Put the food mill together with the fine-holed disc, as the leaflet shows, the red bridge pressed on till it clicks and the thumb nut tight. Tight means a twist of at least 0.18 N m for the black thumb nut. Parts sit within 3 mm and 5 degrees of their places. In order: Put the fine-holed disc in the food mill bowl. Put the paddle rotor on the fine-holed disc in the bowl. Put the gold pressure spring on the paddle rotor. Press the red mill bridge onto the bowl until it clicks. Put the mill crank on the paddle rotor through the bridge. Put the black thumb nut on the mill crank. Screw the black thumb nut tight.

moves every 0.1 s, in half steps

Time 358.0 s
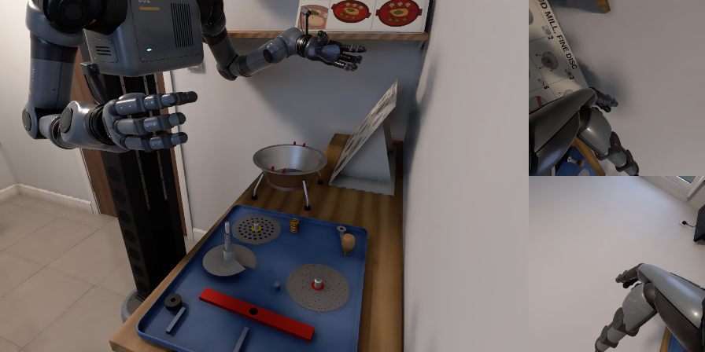C527 R470527356598483505504490401096t517487622i529606624m506607625r482607621e362557440 L548517470508483402409458500096t517513622i529394623m506393625r482393621e464544580

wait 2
Rr501490501
Rr504458495
Rr505437468
Rr504448448
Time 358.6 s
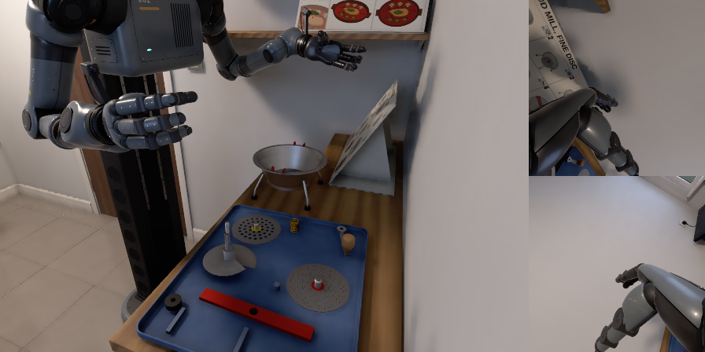C527 R470527356598483505504490401096t517487622i529606624m506607625r486564615e361557440 L548517470508483402409458500096t517513622i529394623m506393625r482393621e464544580

Rr501476454
Rr500496476
Rr500500492
hold
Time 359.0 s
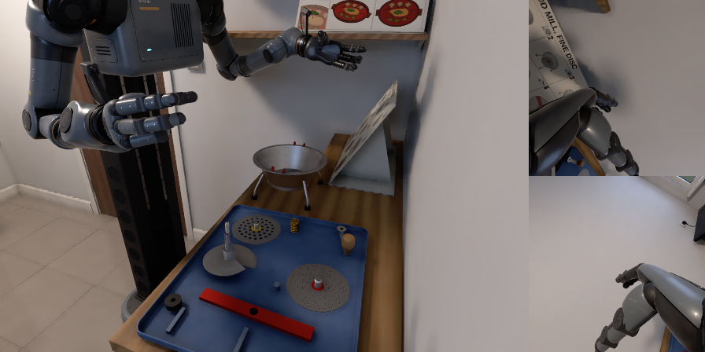C527 R470527356598483505504490401096t517487622i529606624m506607625r487540568e361557440 L548517470508483402409458500096t517513622i529394623m506393625r482393621e464544580

R509506496498498505500t500506502i499494501m500494500
R523518488494496511500t500511502i499489501m500488500 L501502497
R544534482488490522500t500512502i499489501m500488500 L501506491
R564548478481486534500t500512500i499488500m500488500 L501510487
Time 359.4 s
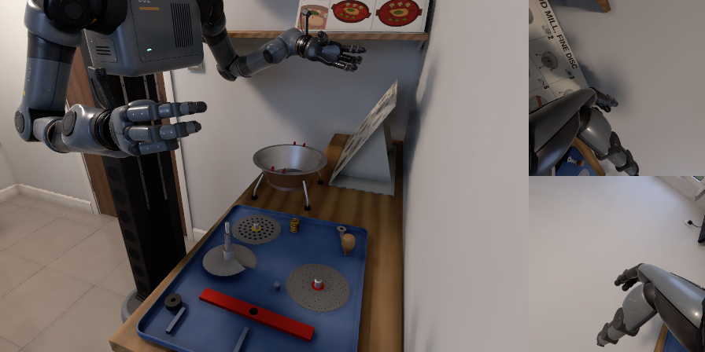C527 R475531354599492510509486401083t517497624i528595625m506597625r487540567e361557431 L548518469508483402409458500096t517513622i529394623m506393625r482393621e464545579

R571558478480484541500t500510500i499488500m500488500 L502514484
R572562479479484543500t500509500i499489500m500488500 L502518484
R569564485477484544500t500511500i499489500m500488500 L501518482
R567562490477482544500t500510500i499489500m500488500 L501520480
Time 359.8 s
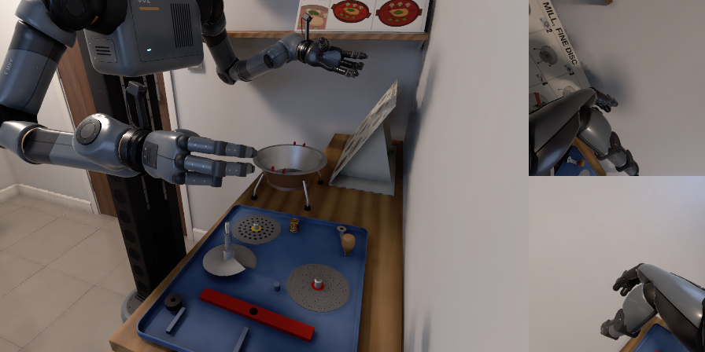C527 R491545350595525521527475407057t517509624i527582625m506582625r487540567e361550405 L548521466508483402409458500096t517513622i529394623m506393625r482393621e464548575

R566562493477482544500t500509500i499489500m500488500 L502522480
R562564494477484544500t500509500i499495500m500495500 L502522480
R559566496478484546500t500499500 L502520480
R556564499478482546500t500509498i499493498m500494498r500500498 L503518481
